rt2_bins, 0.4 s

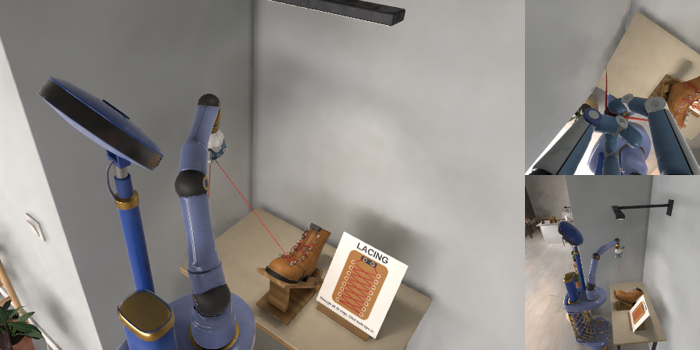R 435 344 1296, 13 13 -98, 1 -99 -13, 10, tips 0 27 99, 5 0 131, -6 0 132. Base. Camera -517 -618 2174, 65 50 -57, 62 -79 2

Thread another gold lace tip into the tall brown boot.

0 125 133 163 143 113 127 255 128 127 126 128 128 128 128 128 128 128 128 128
